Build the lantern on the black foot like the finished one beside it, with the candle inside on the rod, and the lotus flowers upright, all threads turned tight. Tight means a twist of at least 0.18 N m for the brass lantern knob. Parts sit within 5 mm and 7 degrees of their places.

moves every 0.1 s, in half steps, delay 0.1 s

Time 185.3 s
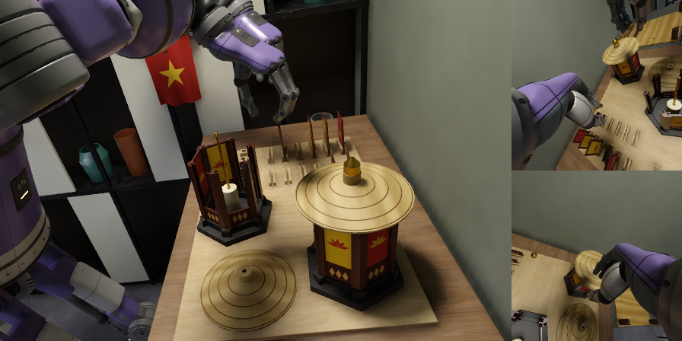C533 R497560387500600500594500467034t515522624i521572625m504571625r488572622e446514324 L497566447501600500423500564008t515470625i515437626m506456574r490460566e415528503

B520501501
hold
L489494499499500498500
hold
hold
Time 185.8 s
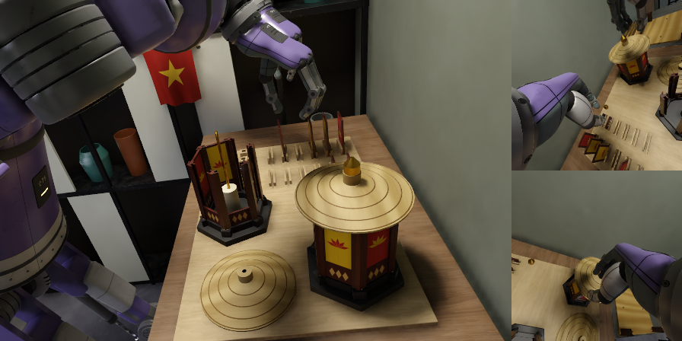C533 R504560388500600500594500467034t515522624i521572625m504571625r488572622e455514325 L503566448501600500423501563008t515470625i515437626m506456574r490460566e424528504

hold
hold
hold
hold
hold
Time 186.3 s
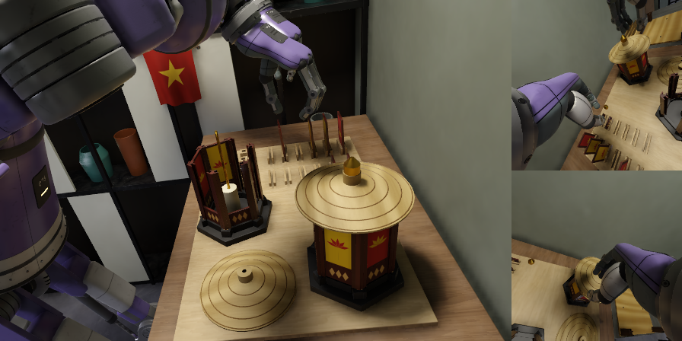C533 R504560388500600500594500467034t515522624i521572625m504571625r488572622e455514325 L504566448501600500423500563008t515470625i515437626m506456574r490460566e424528504

R496500495500496500500 L506506500502498499500
R489498485500490500500 L513514500503494497500
R476500470500482500500 L523534501505486496500
R464506455500472500500 L536554501509480495500
R457510445500466500500 L548572499512474492500
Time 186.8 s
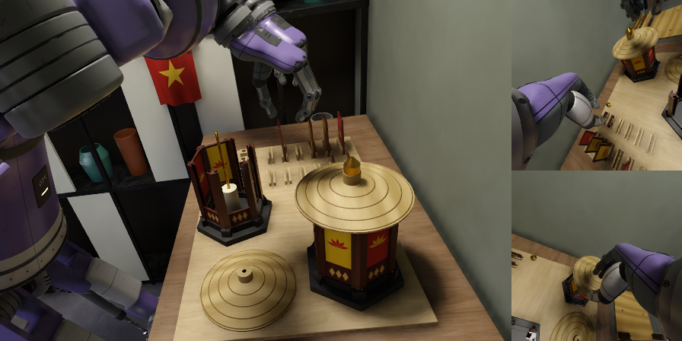C533 R500561383500600500598500479034t515522624i521572625m504571625r488572622e453515315 L509573449503600504417500556008t515470625i515437626m506456574r490460566e427529502

R453514440501462502500 L554584499514470491500
R451514438501460502500 L557588500516470491500e544512467
R450514436500460500500 L558590502517468493500
R450514436500460500500 L559590500517468493500
R450514436501460502500 L559590500517468493500
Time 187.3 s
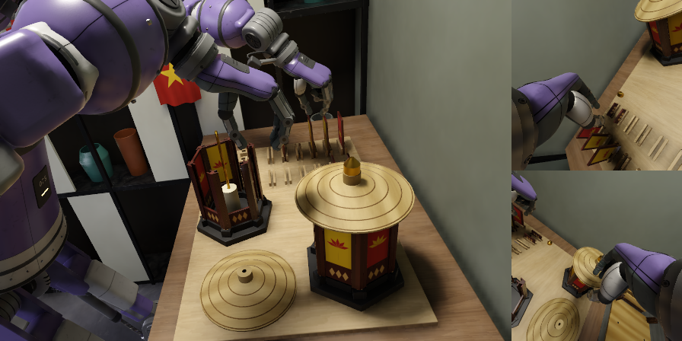C533 R488564368501600500599499511034t515522624i521572625m504571625r488572622e443520295 L522593449506598517406499534008t515470625i515437626m506456574r490460566e436532495

R450514436499460503500 L561592501519468494500
R450514436500460500500 L559592502518468496500
R451514438500460500500 L557588500518472496500e553546416
R451514438501460502500 L551582500516474497500e545548412
R456512443499464503500 L536562501511480496500e530542429
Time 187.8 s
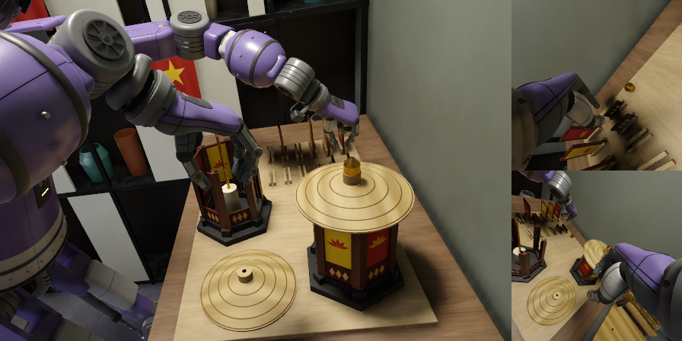C533 R475568352501600500589499546034t515522624i521572625m504571625r488572622e422529275 L537617450502594533400499508008t515470625i515437626m506456574r490460566e451544477

R460512448498468501500 L523548501508486498500
R469512462500476500500 L511530503
R482508476500484500500 L504514501
R492504490
hold
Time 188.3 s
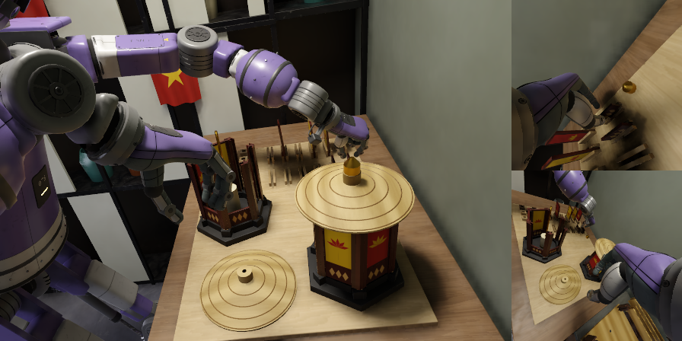C533 R467570341501600500576499564034t515522624i521572625m504571625r488572622e404535267 L541625450500593537400500500008t515470625i515437626m506456574r490460566e456551465

hold
hold
L500500500
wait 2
L500512500t500493500i500506500
L498522501
L497524499i500506500
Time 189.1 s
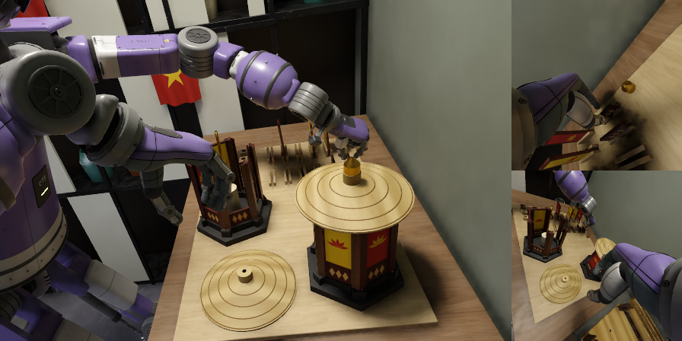C533 R467570341501600500576500564034t515522624i521572625m504571625r488572622e404535267 L541627450500593537400500500004t515467625i515439626m506456574r490460566e456552465

L500516500t500494500i501507500
L500508500t500494500i501506500
Li501506499
Lt501495497i501506497m500500499r500500499
L500500500t501492496i501510496m500500497r500500497
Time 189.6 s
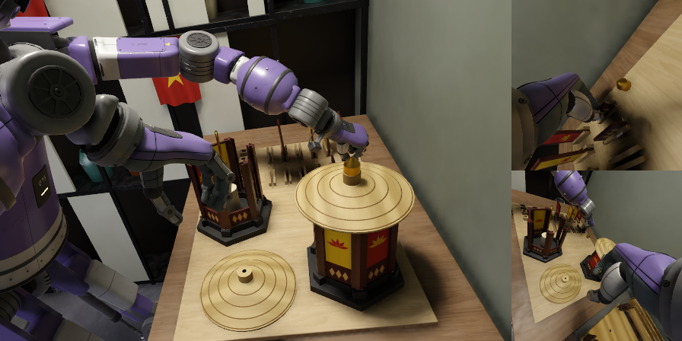C533 R467570341501600500576500564034t515522624i521572625m504571625r488572622e404535267 L541630450500593537400500500000t514461626i516445627m506456574r490460566e456554464

L500494500
L497486499t501490497i502510497m500500497r500500497
L488470495500496500500m500500497r500500497
L476456491500490500500
L459442484497480499500m500500497r500500497e494456527
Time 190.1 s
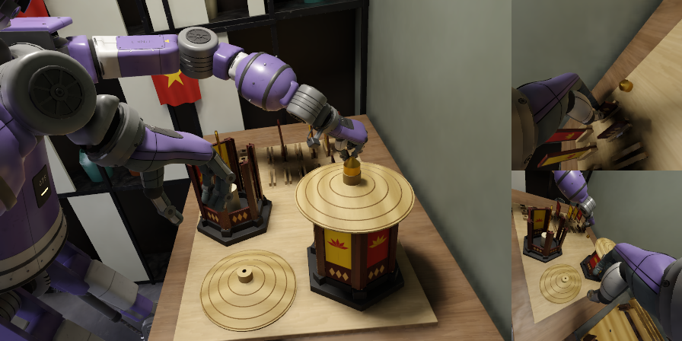C533 R467570341500600500576500564034t515522624i521572625m504571625r488572622e404535267 L540626449500593537400500498000t515461624i517445626m506456570r490460562e455552466

L443434479497474499500e494450527
L431430474497470499500m500500497r500499497
L426432472497468499500
L423430470497466499500m500500497
L421430471500464500500m500500497r500499499
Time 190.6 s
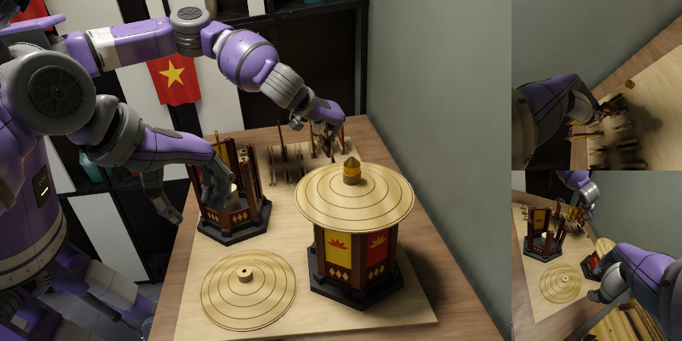C533 R467570341500600500576500564034t515522624i521572625m504571625r488572622e404535267 L523609443493594534404503474000t515460624i517445626m506456566r490459558e453541473

L419432470500464500500e499460498
L419438470498466501500e501464496
L416444468497466499500t502491497m500499500r500499499e501468491
L411450466499466498500e503454482
L406452463499466498500e503434470
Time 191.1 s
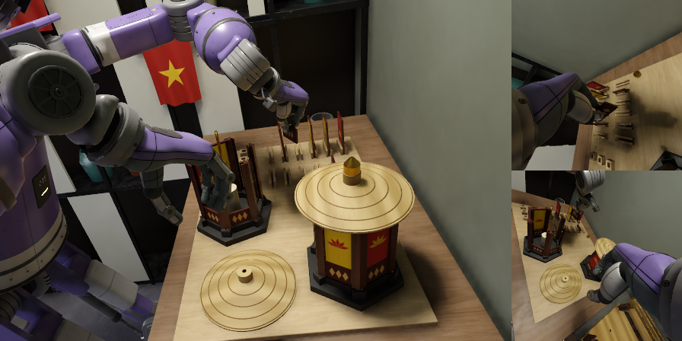C533 R467570341501600500576500564034t515522624i521572625m504571625r488572622e404535267 L501592435486595529416504445000t515460624i517445626m506455564r490458557e453532474

L407458465500466500500e500424462
L414462467500468500500e497422459
Re502498499 L421472471500470500500e493426454
L440482477500476500500e491438461
L460496486501484502500e494460468
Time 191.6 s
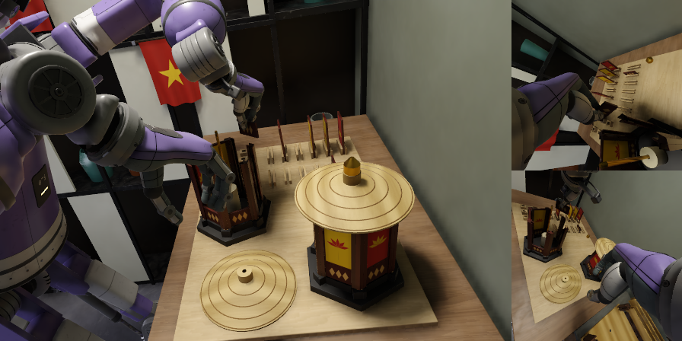C533 R467570341500600500576500564034t515522624i521572625m504571625r488572622e404534267 L479583427481595524434506425000t515460624i517445626m506455564r490457556e452513465

L480502492e495472478
L493506498e498486486
L499504498e499494492
Le501500496
hold
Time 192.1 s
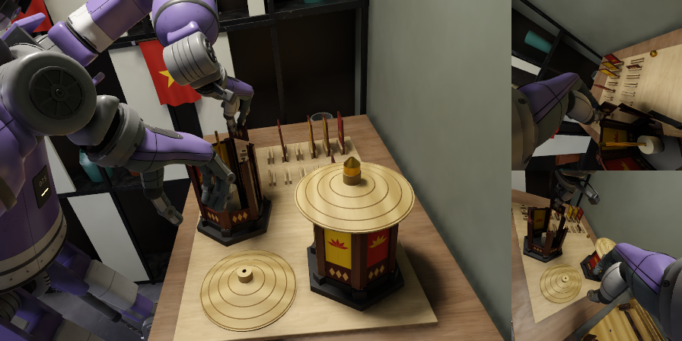C533 R467570341500600500576500564034t515522624i521572625m504571625r488572622e404535267 L475583426479595523438506422000t515460624i517445626m506455564r490457556e451507460

hold
hold
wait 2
L500504500500494500500
L502506499500490500500
L502506499t503491497
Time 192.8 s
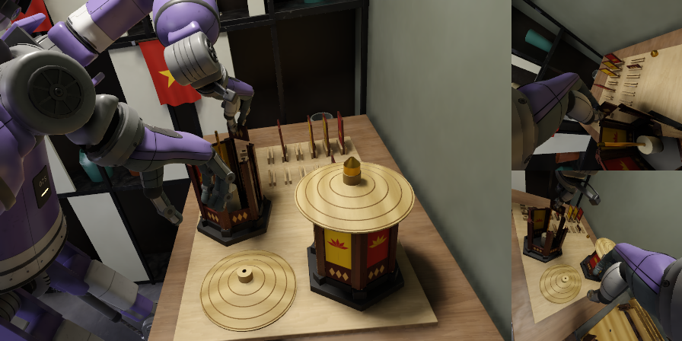C533 R467570341501600500576500564034t515522624i521572625m504571625r488572622e404535267 L475584425479595522440505420000t515460624i517445626m506455564r490457556e451507459

L500506500
L499508503
L497510503
L497510503
L498510501
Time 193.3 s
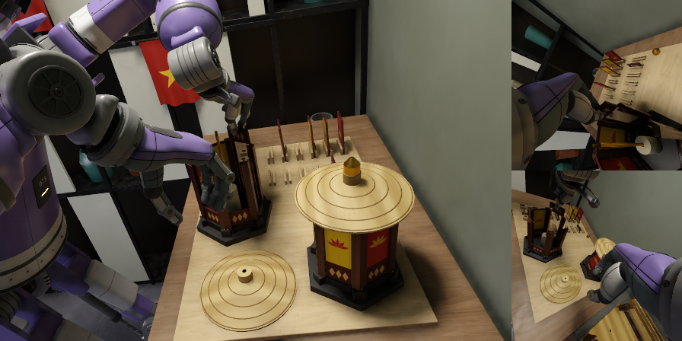C533 R467570341501600500576500564034t515522624i521572625m504571625r488572622e404535267 L475586426478595522441505419000t516461624i517445626m506455564r490457556e452509459

hold
hold
hold
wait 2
L501506497503500501500
L503516497505502503500
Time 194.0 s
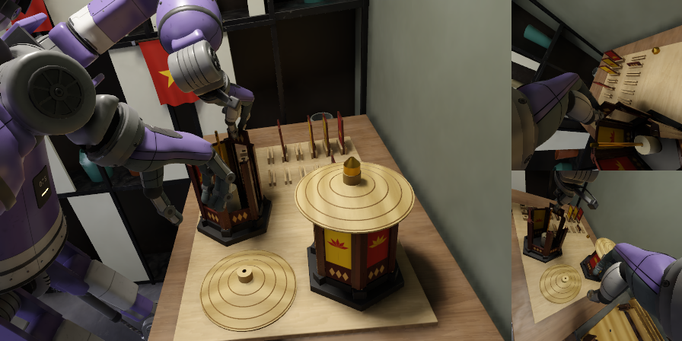C533 R467570341501600500576500564034t515522624i521572625m504571625r488572622e404535267 L474587426478595522441505419000t516461624i517445626m506455564r490457556e452509459

L503536495508502504500
L503556495509502503500
L501570497
L500572500e517542482
L500554500500500500500e511528488
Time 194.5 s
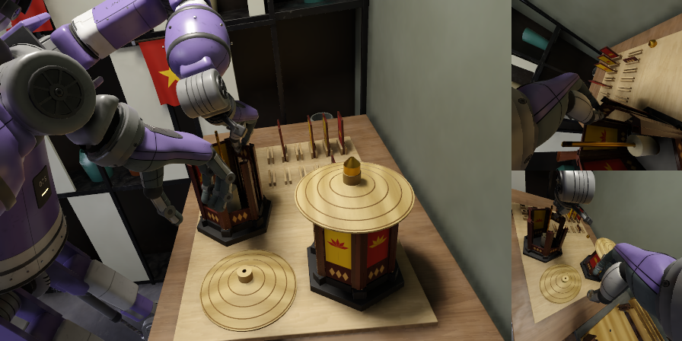C533 R467570341500600500576500564034t515522624i521572625m504571625r488572622e404535267 L475599425476593528440509420000t516461624i517445626m506455564r490457556e457519453

L500530500e506516487
L499512498
hold
L500498500
hold
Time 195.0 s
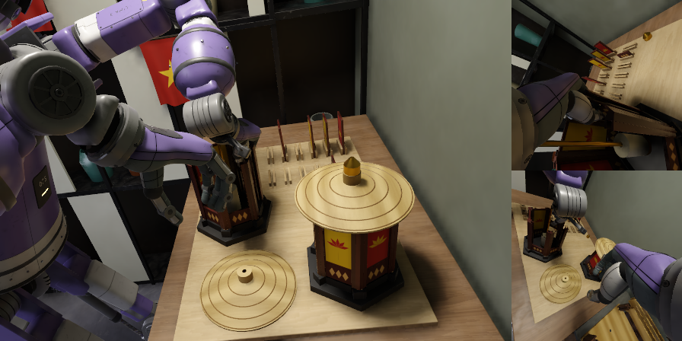C533 R467570341501600500576500564034t515522624i521572625m504571625r488572622e404535267 L475605425476593528440509420000t516461624i517445626m506455564r490457556e458521451

hold
hold
hold
Lt502493498i501508497
Lt501498499i500503499
Lt500501500i500499500
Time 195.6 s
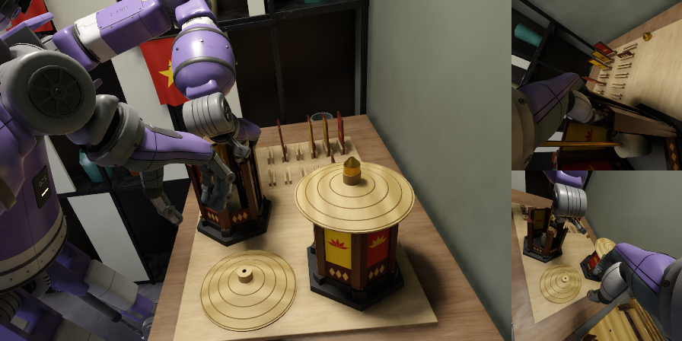C533 R467570341501600500576500564034t515522624i521572625m504571625r488572622e404535267 L475605425476593528440509420000t516461625i517445626m506455564r490457556e458521451

Lt500501500i500499500
Lt500501500i500498500
Lt500502500i500498500
Lt500506500i499494500m500500502r500501501
Lt500507500i499493500m500501505r500501505
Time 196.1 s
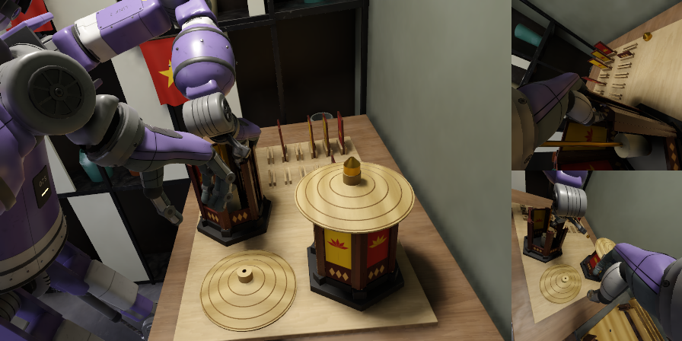C533 R467570341501600500576500564034t515522624i521572625m504571625r488572622e404535267 L475605425476593528440509420000t515463625i517443626m506455564r490457556e458521451

Lt500505500m500500504
Li499498500m500501506r500501506
Lm500501505r500501505
Li500500499r500501504
Li500500499m500500502
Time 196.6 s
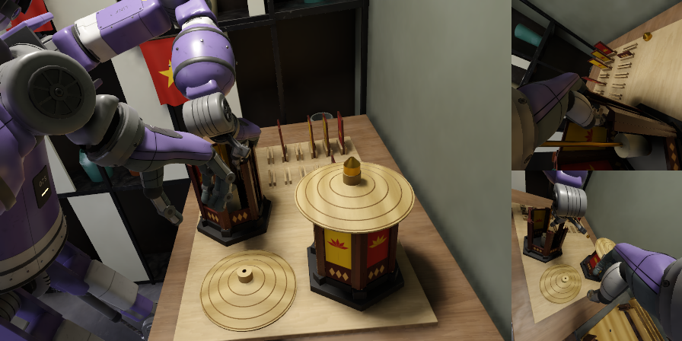C533 R467570341501600500576500564034t515522624i521572625m504571625r488572622e404535267 L475605425476593528440509420007t515469625i516437626m507457573r490460565e458521451

Lm500500502r500500501
L500498500
L500490500
L500476500
L501452502
L503436503500502500500
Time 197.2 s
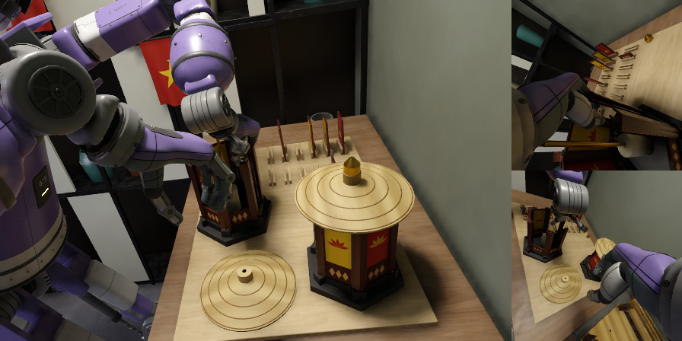C533 R467570341500600500576500564034t515522624i521572625m504571625r488572622e404535267 L475602425476593528440509420007t515469625i516437625m507457574r490460566e457519452

L514440512498508501500
L530456526499514503500
L548482545499524503500
L564504561499532503500e481492550
L572518567499536503500e482504554
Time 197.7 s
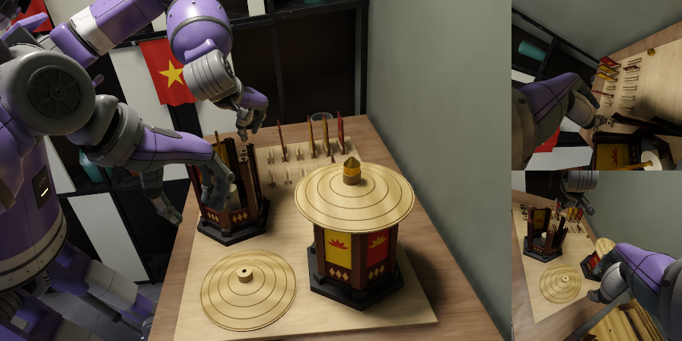C533 R467570341501600500576500564034t515522624i521572625m504571625r488572622e404535267 L483591432479593530430507429007t515469625i516437625m507457574r490460566e453512460

L576524566499538503500e484524562
L577536557499540503500e491554568
Re500502500 L578544546499538503500e493564555
L580558533499538503500e502562531
L581562518498540501500e506564517
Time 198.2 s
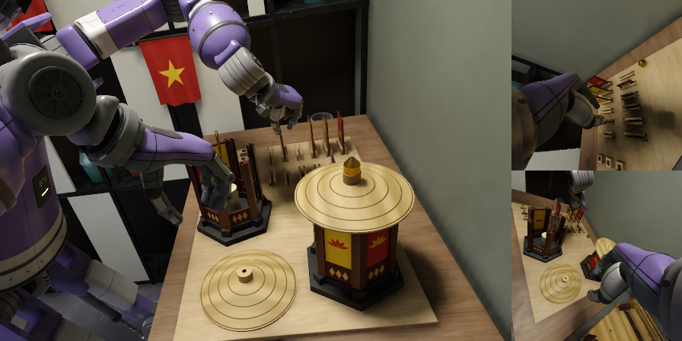C533 R467570341501600500576500564034t515522624i521572625m504571625r488572622e404535267 L503599447486593535410503456007t515469625i516437625m507457574r490460566e450520475

L581572510499540503500
L581574510499538503500
L578570508499538503500
L570568507498534501500
L554560506498528501500
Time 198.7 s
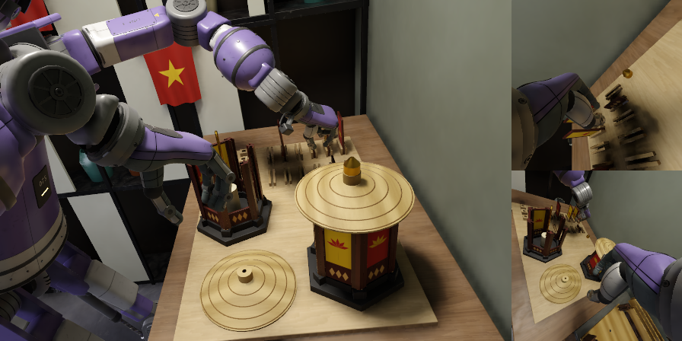C533 R467570341501600500577500564034t515522624i521572625m504571625r488572622e404535267 L526619450496593537400500491007t515469625i516437625m507457574r490460566e453537474

L536546501500518500500
L518528498499510498500
L506518498e499522503
Le496518508
hold
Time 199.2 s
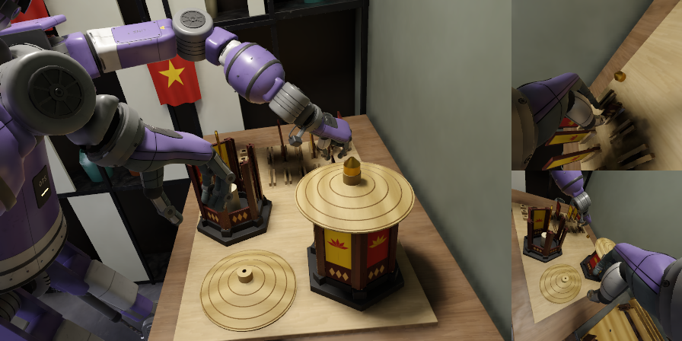C533 R467570341501600500576500564034t515522624i521572625m504571625r488572622e404535267 L531626450500593537400500500007t515469625i516437625m507457574r490460566e454543472

L500498500500500500500
hold
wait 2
L500514500t500494500i500504500
L499524498
L497526499t500494500i500504500
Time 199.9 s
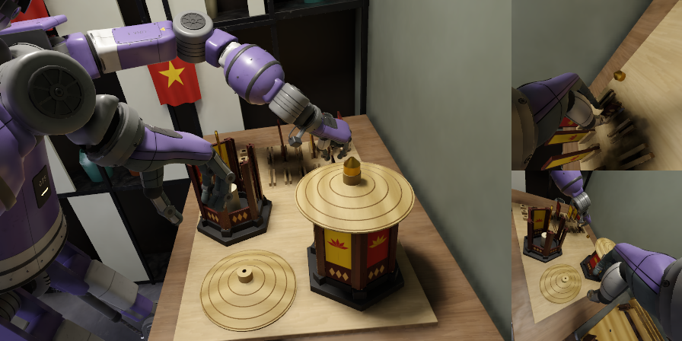C533 R467570341501600500576500564034t515522624i521572625m504571625r488572622e404535267 L531626450500593537400500500006t515468625i516437625m507457574r490460566e453545472

L500516500t500495500i501504500
L500510500t500495500i501504501
Lt500495500i501504500
Lt499495500i500506500
Lt500495498i500505498m500500499
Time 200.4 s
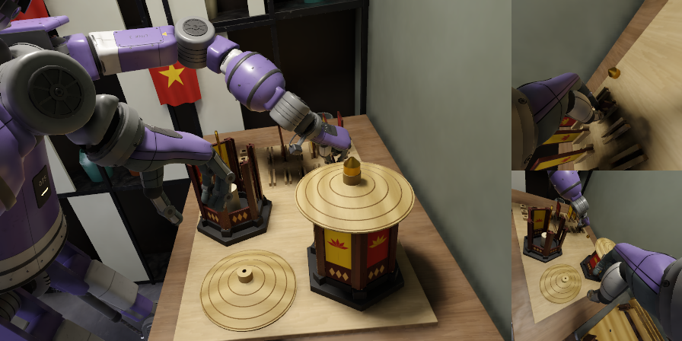C533 R467570341501600500576500564034t515522624i521572625m504571625r488572622e404535267 L531630450500593537400500500000t515461625i516443626m507457574r490460566e454547471

Lt501491496i501509496m500500497r500500497
hold
L500494500m500500497r500500497
L497484499m500500497r500500497
L489468491m500500497
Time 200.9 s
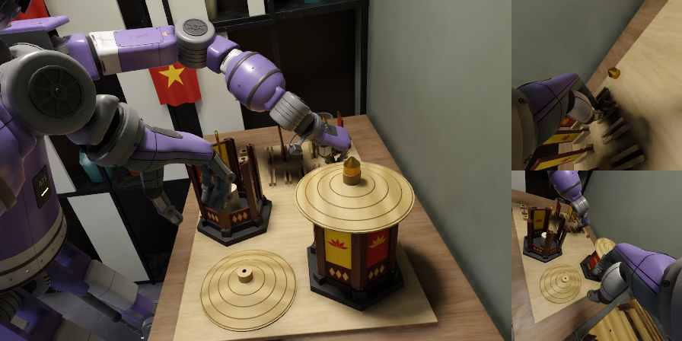C533 R467570341500600500576500564034t515522624i521572625m504571625r488572622e404535267 L530630450500593537400500500000t515459624i516444626m507457571r490460563e454547471

L475456481499502498500e495464516
L458444467t501493498m500500497r500499497
L442436456497504499500
L433434448497506499500
L427434444497506499500m500500497r500499498
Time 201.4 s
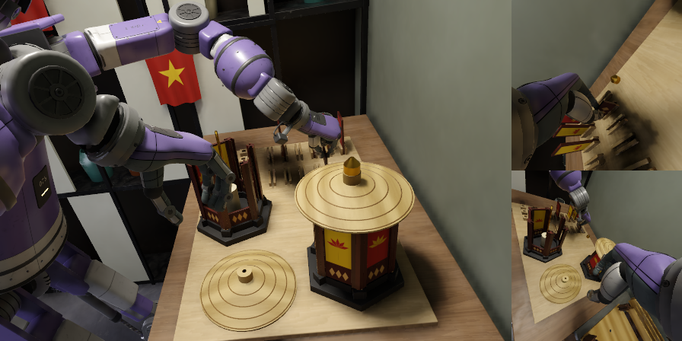C533 R467570341500600500576500564034t515522624i521572625m504571625r488572622e404535267 L521616442502593536400501502000t515459624i516444625m507456567r490459558e451536478

L427434442497506499500e489458512
L427434442496506499500e491456505
L427434444496506499500m500499498r500499499e493456498
L427434444497504499500
L427436442497504499500
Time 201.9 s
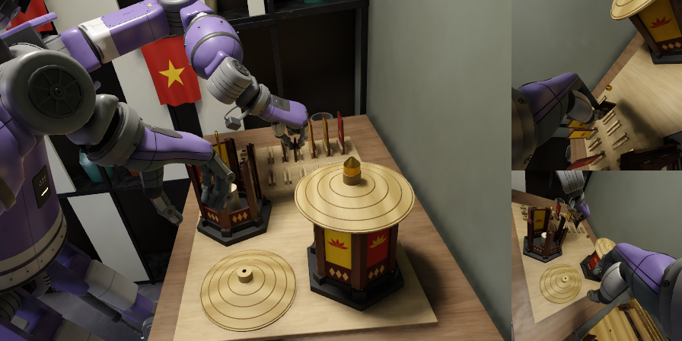C533 R467570341501600500576500564034t515522624i521572625m504571625r488572622e404535267 L503601429506594533400504508000t515459624i516444625m507456564r490458557e448527480

L427436442496506499500
L430438445496506499500
L435446449498506501500e506462473
L451466459498504501500e504468473
L468484473e506484479
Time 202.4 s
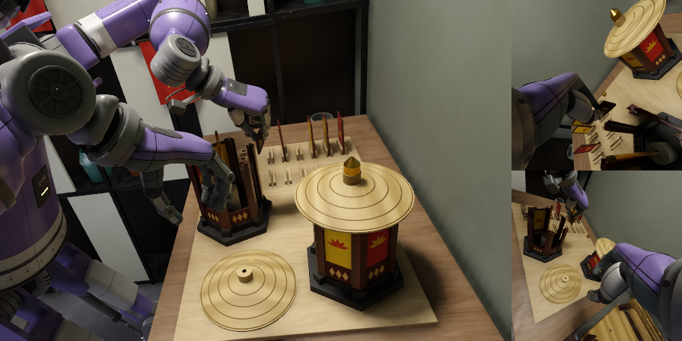C533 R467570341500600500576500564034t515522624i521572625m504571625r488572622e404534267 L485585415509595530401506512000t515459624i516444625m507455563r490457556e448519476

L483498487
L494504496
hold
hold
hold
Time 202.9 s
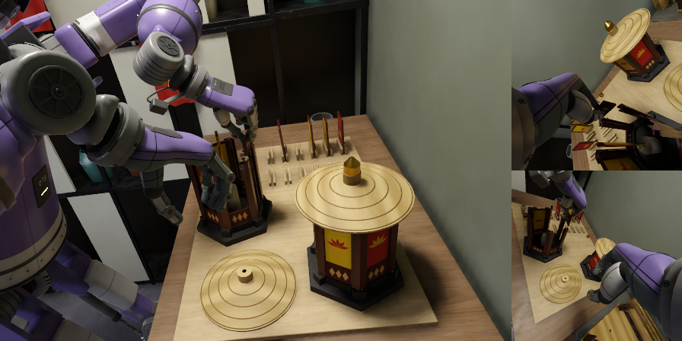C533 R467570341501600500576500564034t515522624i521572625m504571625r488572622e404534267 L480583411509595529401506513000t515459624i516444625m507455563r490457556e449517473

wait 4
L496504499500502500500
L492506501
L494508502
L499508503
L501510502
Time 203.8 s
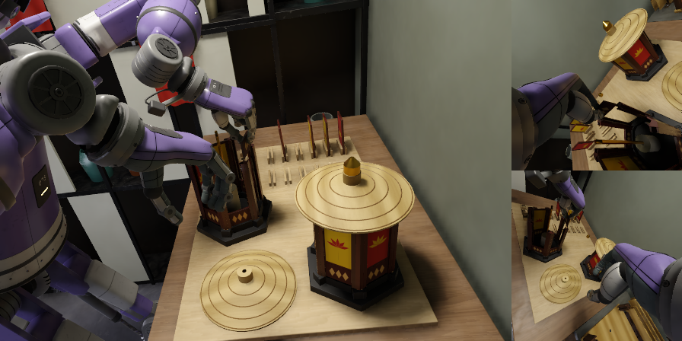C533 R467570341501600500576500564034t515522624i521572625m504571625r488572622e404534267 L479584411510595529401506514000t515459624i516444625m507455563r490457556e449517473

L501512504
L501512504
L498510501
L499506498
hold
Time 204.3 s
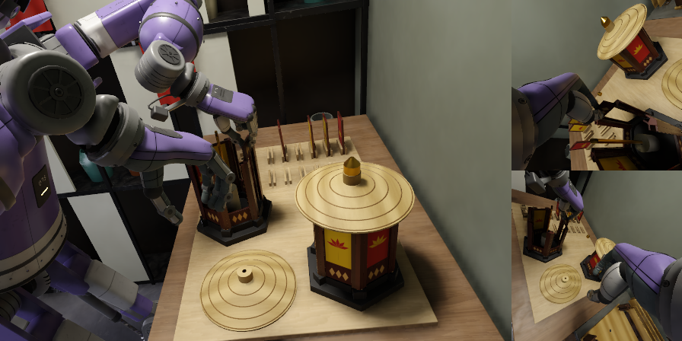C533 R467570341501600500576500564034t515522624i521572625m504571625r488572622e404534267 L479587412509595529401506514000t515459624i516444625m507455563r490457556e450519474

hold
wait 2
L501506497504502501500
L501518496511502503500
L503544495514500506500
L503564495512498505500e524526463
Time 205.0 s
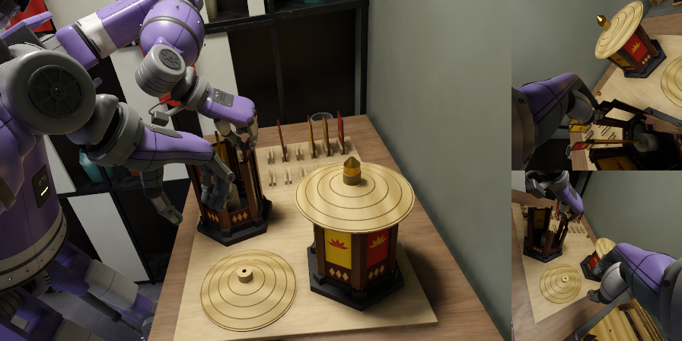C533 R467570341501600500576500564034t515522624i521572625m504571625r488572622e404534267 L479589411509594533401504515000t515459624i516444625m507455563r490457556e451520471

L501582497508500504500e522540470
L500584500e517548482
L500562500e511540488
L498538501
L500514500
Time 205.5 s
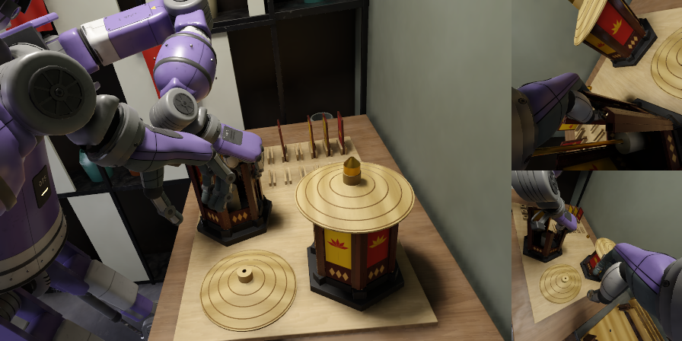C533 R467570341501600500576500564034t515522624i521572625m504571625r488572622e404535267 L480608411506592539401500515000t515459624i516444625m507455563r490457556e456531464

hold
hold
hold
hold
hold
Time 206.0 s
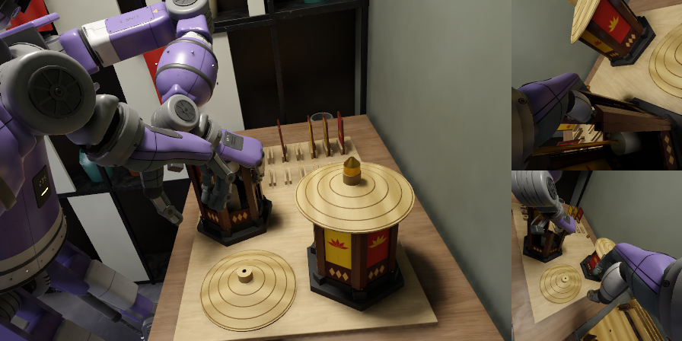C533 R467570341501600500576500564034t515522624i521572625m504571625r488572622e404535267 L480610411506592538401501515000t515459624i516444625m507455563r490457556e456531464

R499494504500502500500 Lt501495498i501507498
R501486508500506500500 Lt500498499i500502499
R501472515500514500500 Lt500501500i500499500
R499462523501524502500 L500498500t500501500
R500452532500530500500 L500488500t500502500i500498500
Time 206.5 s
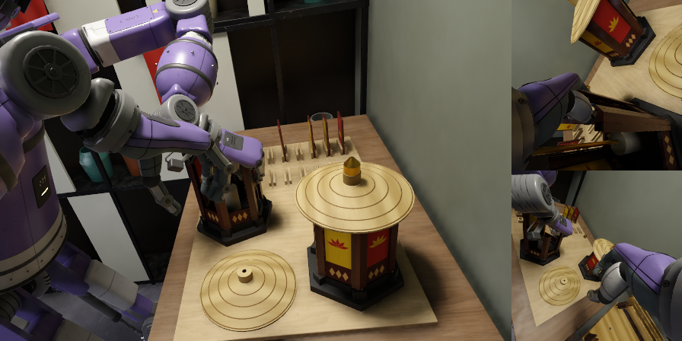C533 R467566344500600500581500559034t515522624i521572625m504571625r488572622e406533268 L480609411506592538401501515000t515460624i516442626m507455563r490457556e456531464

R499448536500534500500 L500474500t500502500i500498500
R500446538500536500500e550448532 L500452500t500507500i499494500m500500502r500501501
R499448536500536500500e549446535 L500430500t500507500i499495500m500499504r500501505e487454513
R498452532500534500500e545450536 L501414504i499497500m500501504r500501505e482444516
R498460528500528500500e538458534 L503414510500498500500m499501507r500501505e478446522
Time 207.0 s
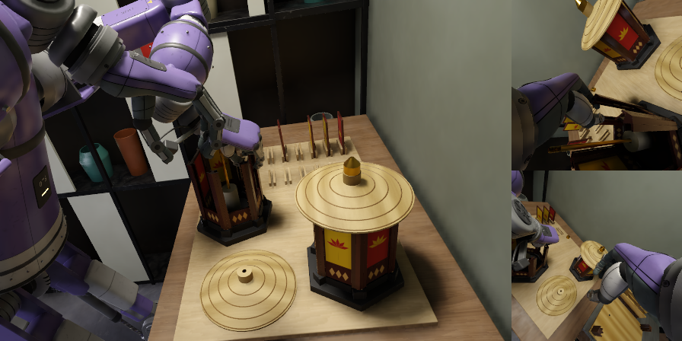C533 R467551354500600500596500528034t515522624i521572625m504571625r488572622e420520276 L480595411507592538401501515007t515468624i515437626m507455566r490458560e454522467

R500476521500520500500e524468524 L507440529500496500500r500501505e476466535
R502486512500512500500e516482516 L515464552500494500500m500499504r500501504e471482554
R500496506e506492506 L520498580500494500500m500500502r500501503e463504573
Re503498503 L526520599500494500500m500500502e454518584
L526532607498494501500e449526582
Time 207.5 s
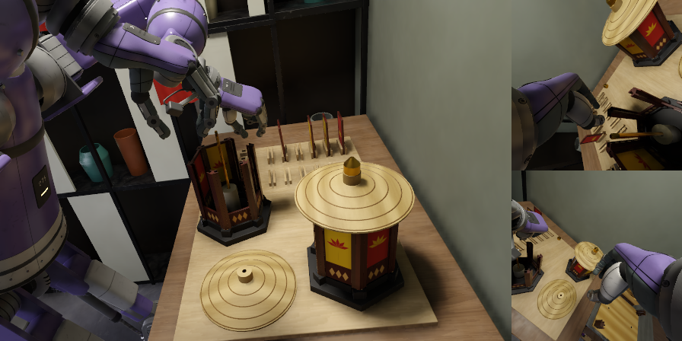C533 R467548357500600500598500518034t515522624i521572625m504571625r488572622e424516280 L483588424505592538401501511007t515469624i515437626m506456572r490460565e447518478

L528532606498494501500m500500502
L528532606500494500500
L528534606500494500500
L527534609500494500500e443528552
L526532607500494500500
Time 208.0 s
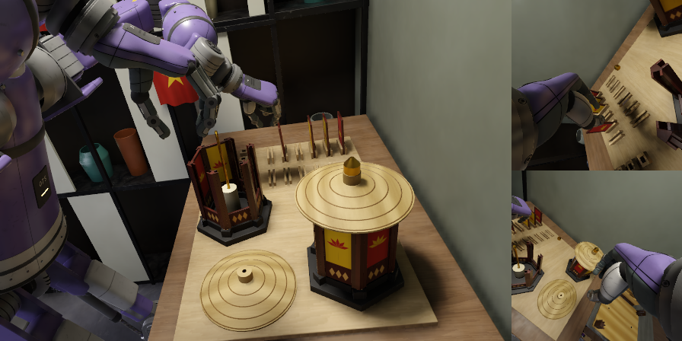C533 R467548357500600500598500518034t515522624i521572625m504571625r488572622e424516280 L491596453502593537400500505007t515469624i515437626m506456574r490460566e432526498

L526532601500494500500e450536539
L524536595500494500500
L520532574
L514526548499496498500
L505520523
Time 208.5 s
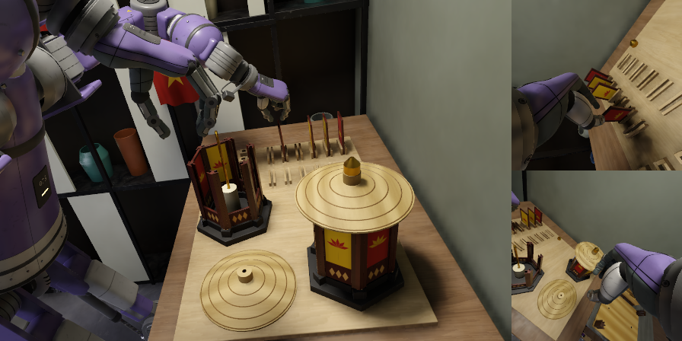C533 R467548357500600500598500518034t515522624i521572625m504571625r488572622e424516280 L497606477500593537400500500007t515469624i515437626m506456574r490460566e420534507

L502512506
hold
hold
L500500500
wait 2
L499510498t500496500i501506500
L499520498501502502500
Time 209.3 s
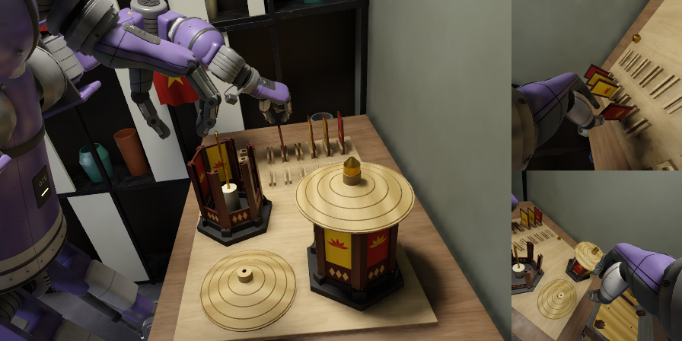C533 R467548357500600500598500518034t515522624i521572625m504571625r488572622e424516280 L497607478500593537400500500007t515469624i515437626m506456574r490460566e420535507

L499522498t500496500i501506500
L500518500t500496500i500506500
Lt500496500i500505500
Lt500496500
Lt500496500i500501499
